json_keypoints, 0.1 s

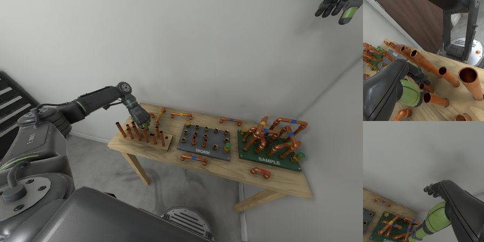R 551 -180 522, 0 0 -100, 100 -4 0, 96, tips 15 -12 123, 21 106 124, 4 106 125, -13 107 122, -28 104 102. L 422 360 39, -2 -3 -100, 43 90 -3, 8, tips 15 -35 124, 24 -57 125, 6 -58 125, -10 -40 62, -21 -39 56. Base. Camera 99 27 559, 64 22 -74, 32 -95 0
{"right": {"points": [551.9, -179.6, 642.2, 493.3, -177.9, 522.4, 609.3, -182.2, 521.9], "thumb": [15.0, -12.0, 123.1], "index": [21.1, 105.6, 124.2], "middle": [4.0, 106.3, 125.3], "ring": [-12.5, 106.7, 121.6], "little": [-28.1, 104.4, 102.2]}, "left": {"points": [423.4, 363.7, 159.2, 427.4, 372.4, 38.8, 415.7, 347.5, 39.7], "thumb": [14.9, -35.1, 124.1], "index": [24.0, -57.4, 125.2], "middle": [5.8, -57.9, 124.9], "ring": [-9.6, -40.4, 61.9], "little": [-20.8, -39.3, 56.1]}, "base": [0.0, 0.0, 0.000]}

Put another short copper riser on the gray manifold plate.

{"right": {"points": [551.8, -179.7, 642.2, 493.3, -178.0, 522.5, 609.2, -182.3, 521.9]}, "left": {"points": [423.9, 363.5, 166.7, 426.3, 368.8, 46.5, 417.8, 350.7, 47.2], "thumb": [15.8, -46.2, 120.5], "index": [22.7, -51.5, 123.3], "middle": [5.5, -52.6, 122.7], "ring": [-9.6, -40.4, 58.9], "little": [-20.3, -39.3, 54.7]}, "base": [0.1, 0.0, 0.000]}
